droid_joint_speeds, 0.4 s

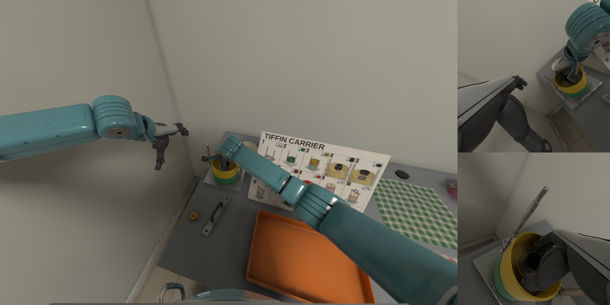R joints 54 -1 -57 66 14 -72 55, 573 21 91, -5 7 -100, 100 0 -5, 59, tips 15 11 125, 21 83 126, 4 87 125. L joints 94 54 -91 118 59 -64 54, 495 185 258, 0 0 -100, -95 30 0, 96, tips 15 37 106, 21 -130 107, 4 -130 108. Torso joints 351. Base. Head 0 46. Camera 134 0 628, 70 0 -72, 0 -100 0

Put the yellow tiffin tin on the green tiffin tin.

[0.00, 0.00, 0.00, 0.01, 0.00, 0.00, 0.00, 0.39, 0.000, 0.000, 0.000, 0.000, 0.000, 0.000, 0.001, -0.011, 0.001, 0.00, 0.00, 0.00, 0.00, 0.00, 0.00, 0.00, 0.00, 0.000, 0.000, 0.000, 0.000, 0.000, 0.000, 0.000, 0.000, 0.000, 0.000, 0.000, 0.000, 0.000, 0.00, 0.00]
